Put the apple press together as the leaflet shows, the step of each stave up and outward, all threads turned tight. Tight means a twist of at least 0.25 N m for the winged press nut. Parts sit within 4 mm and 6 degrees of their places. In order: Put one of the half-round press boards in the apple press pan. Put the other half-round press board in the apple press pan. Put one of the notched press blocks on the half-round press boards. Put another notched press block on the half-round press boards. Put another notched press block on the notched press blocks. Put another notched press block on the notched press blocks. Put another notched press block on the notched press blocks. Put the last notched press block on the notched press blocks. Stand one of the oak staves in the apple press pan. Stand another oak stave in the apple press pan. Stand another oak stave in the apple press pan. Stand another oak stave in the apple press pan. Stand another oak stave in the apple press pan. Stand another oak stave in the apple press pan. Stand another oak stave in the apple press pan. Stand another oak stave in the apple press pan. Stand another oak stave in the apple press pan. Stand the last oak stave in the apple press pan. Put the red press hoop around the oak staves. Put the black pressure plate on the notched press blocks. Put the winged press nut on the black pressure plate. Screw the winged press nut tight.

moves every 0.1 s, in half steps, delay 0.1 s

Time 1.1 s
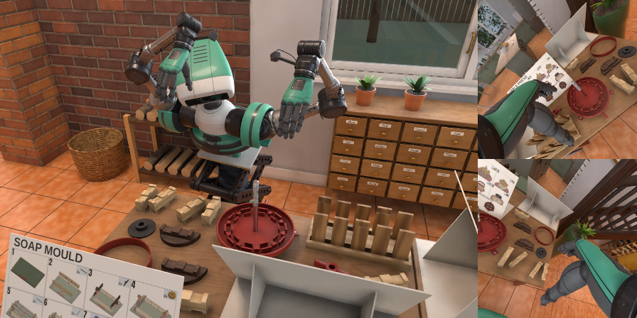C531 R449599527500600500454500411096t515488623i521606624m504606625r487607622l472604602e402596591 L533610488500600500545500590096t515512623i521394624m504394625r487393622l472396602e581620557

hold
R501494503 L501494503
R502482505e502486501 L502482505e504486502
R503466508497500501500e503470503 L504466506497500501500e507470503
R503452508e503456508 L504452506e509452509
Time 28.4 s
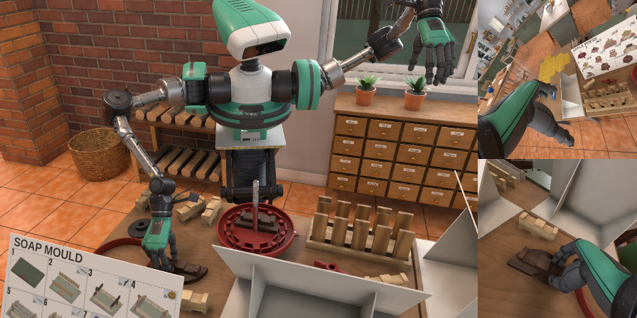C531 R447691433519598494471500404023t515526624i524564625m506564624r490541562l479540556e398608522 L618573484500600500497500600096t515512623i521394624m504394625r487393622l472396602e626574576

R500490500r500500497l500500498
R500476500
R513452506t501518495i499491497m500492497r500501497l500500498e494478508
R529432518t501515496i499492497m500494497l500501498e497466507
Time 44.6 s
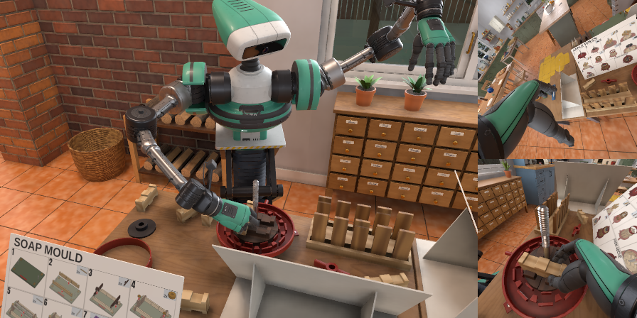C531 R499673458517584552594501467030t515524625i523569626m507569625r490543556l478542551e421616505 L618573484500600500497500600096t515512623i521394624m504394625r487393622l472396602e626574576

Rt500498500r500498507l501498505
Rl500500503
R500490500r500501503l500500503
R500470500r500500502l500500502
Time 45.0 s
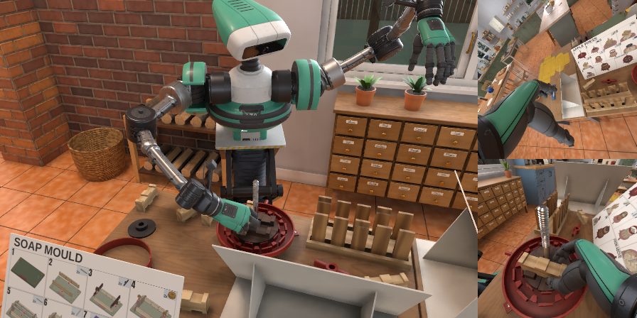C531 R499673458517584552594501467036t515521625i523572626m507572625r490541563l478540556e421615505 L618573484500600500497500600096t515512623i521394624m504394625r487393622l472396602e626574576

R497460503r500500502
R491462505l500500501e487478505
R473472512r500499501l500500501e475478513
R444474521r500499501
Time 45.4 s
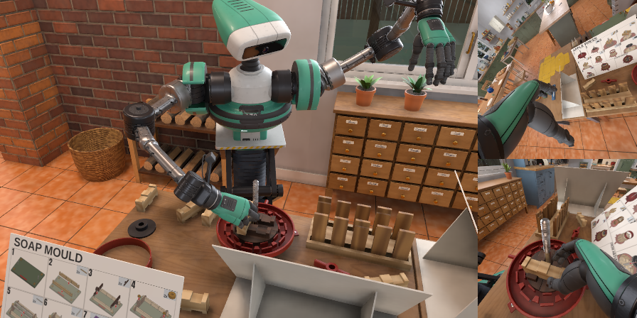C531 R498666458517584552594501467036t515521625i523572626m507572625r490541565l478540558e418611506 L618573484500600500497500600096t515512623i521394624m504394625r487393622l472396602e626574576

R414478535497500501500
R390486549492498503500l501499501
R380496560488496503500e405488582
R378506565485496504500e409492595
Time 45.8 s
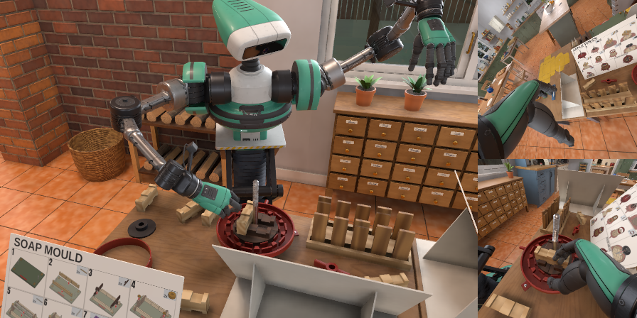C531 R479663466516586548594501467036t515521625i523572626m507572625r490540566l478539559e400609519 L618573484500600500497500600096t515512623i521394624m504394625r487393622l472396602e626574576

R383520570484496506500e419500601
R388532572483496508500e429508608
R389536575481496507500e440510613
R387538574482496505500e450514620
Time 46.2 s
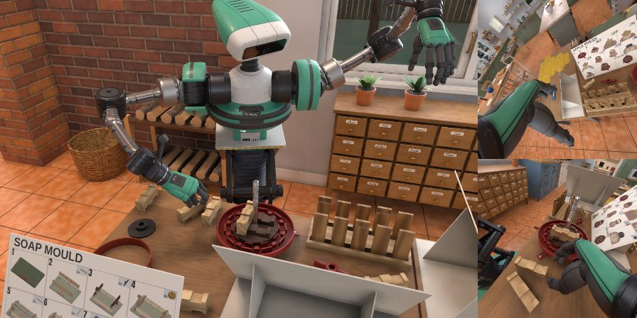C531 R456667480512592537595501469036t515521625i523572626m507572625r490540566l479539559e385610542 L618572484500600500497500600096t515512623i521394624m504394625r487393622l472396602e626574576

R386536571482496505500
R383532570482496505500
R383530568484496506500
R386528562487496505500
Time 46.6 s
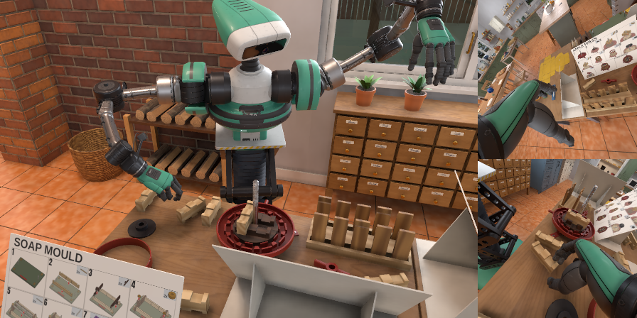C531 R432674495508597525596499471036t515521625i523572626m507572625r490540566l479539559e379612567 L618573484500600500497500600096t515512623i521394624m504394625r487393622l472396602e626574576

R401528554492496503500e498506576
R422524541e501506551
R445520530e502506529
R463512518e501500518
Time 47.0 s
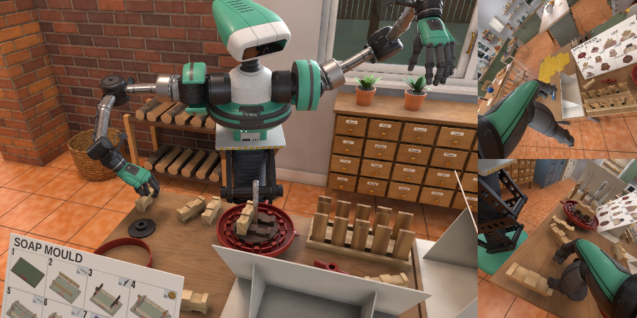C531 R414680505506598519596499472036t515521625i523572626m507572625r490540566l479539559e379613579 L618573484500600500497500600096t515512623i521394624m504394625r487393622l472396602e626574575

R477508512e500502509
hold
hold
hold
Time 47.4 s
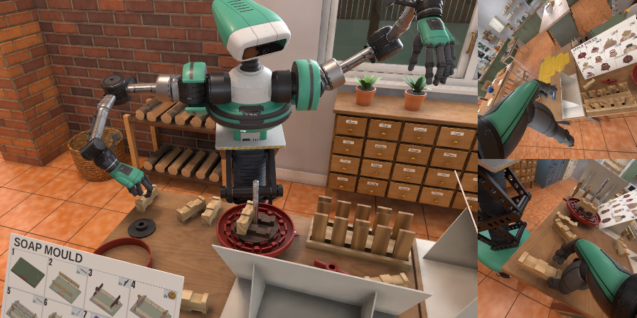C531 R410681507506598520596500473036t515521625i523572626m507572625r490540566l479539559e380613580 L618573484500600500497500600096t515512623i521394624m504394625r487393622l472396602e626574576

R501512498499502502500t500498500i500502500m500503501
R501524498
R502530501m500502500
R500530500
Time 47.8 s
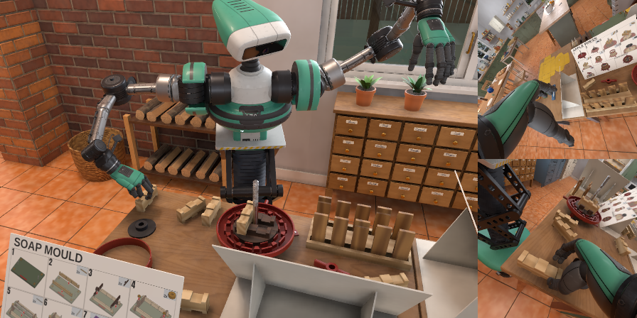C531 R410684507505598520596500472040t515519625i523574626m507574626r490540566l479539559e379613579 L618573484500600500497500600096t515512623i521394624m504394625r487393622l472396602e626574576

R500526500
R500520500
hold
hold
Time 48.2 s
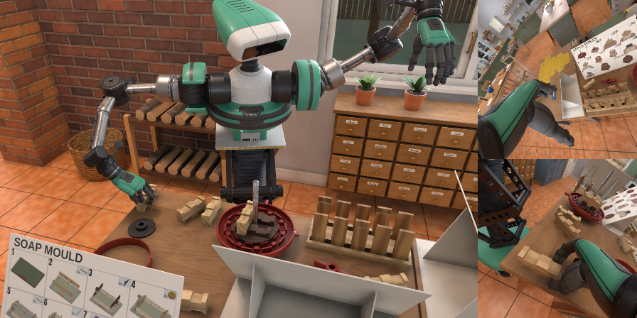C531 R410689507506598520596500472040t515519625i523574626m507574625r490540566l479539559e379613578 L618573484500600500497500600096t515512623i521394624m504394625r487393622l472396602e626574576

R500500500
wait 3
Rt500506500i500494500m500495500
hold
Rt500506500i500494500m500495500
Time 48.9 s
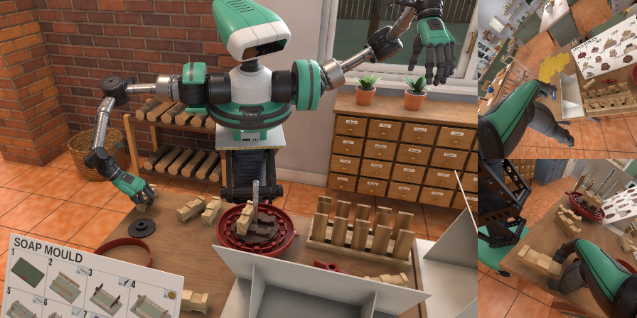C531 R410689507506598520596500472034t515522625i523571626m507572625r490540566l479539559e379613578 L618573484500600500497500600096t515512623i521394624m504394625r487393622l472396602e626574576

Rt500505500i500494500m500495500
Rt500505500i500494500m500495500
Rt500500499i500499500m500495500
Rt500505499i500496499m499498500
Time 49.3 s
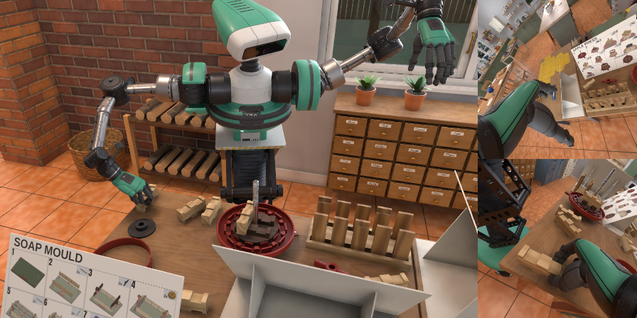C531 R410689507506598520596500472025t515525625i524566626m507566626r490540566l479539559e379613578 L618573484500600500497500600096t515512623i521394624m504394625r487393622l472396602e626574576

Rt501514496i499493498m499496498r500501498l500500498
Rt502523494i499490497m499493497r500500497
Rt502523493i498489496m500491496r500500497l501500497
R500498500i498488496m500490496r500500497
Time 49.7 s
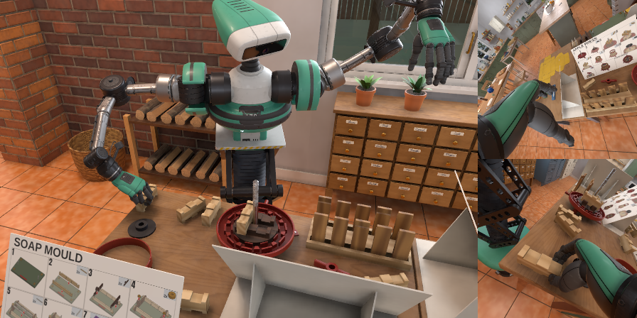C531 R410689507506598520596500472023t515528624i524565625m506566625r490540563l479539557e379613578 L618573484500600500497500600096t515512623i521394624m504394625r487393622l472396602e626574576

Rt502522493r500500497l501501498
R500486500r500500497l500500498
R502470501r500500497l500500498
R512446497
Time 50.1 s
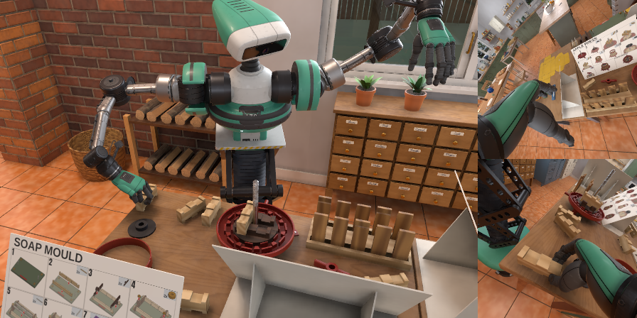C531 R410687507506598520596500472023t515528624i523565625m506565625r490540560l479539554e379613579 L618573484500600500497500600096t515512623i521394624m504394625r487393622l472396602e626574576

R529422489r500501497l500501498
R550408481502502501500
R574406472
R593410465r499501499l500501499
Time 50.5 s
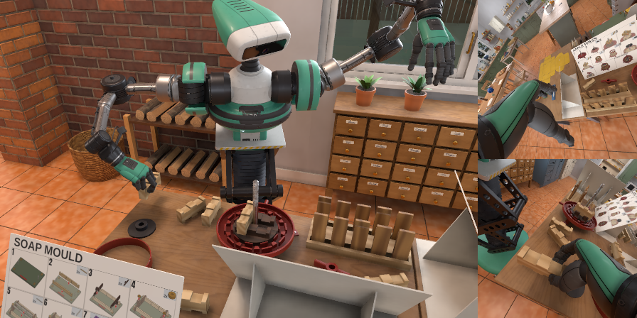C531 R419670503505598520596501471023t515528624i523565625m506565625r490541557l479540552e379612578 L618572484500600500497500600096t515512623i521394624m504394625r487393622l472396602e626574576

R602418463
R608426461501500498500
R611430458r500501499l500501499
R611434458
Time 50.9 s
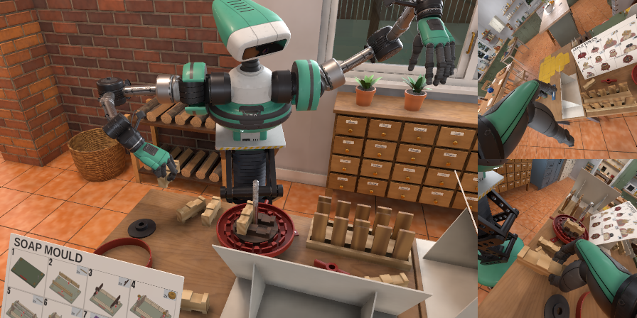C531 R441654495505598520596501471023t515528624i523565625m506565625r490542556l478542551e379610564 L618573484500600500497500600096t515512623i521394624m504394625r487393622l472396602e626574576

R614438457501502498500e518476403
R615440456e529470397
R615440456501502498500e537462398
R613444455
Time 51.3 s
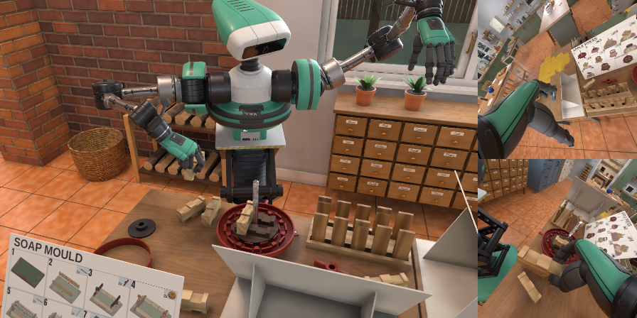C531 R465641486505598522596501470023t515528624i523565625m506565625r490542556l478542551e385605543 L618573484500600500497500600096t515512623i521394624m504394625r487393622l472396602e626574576

R615444451
R615448449501500498500
R618452448e578460410
R617458446e588460417
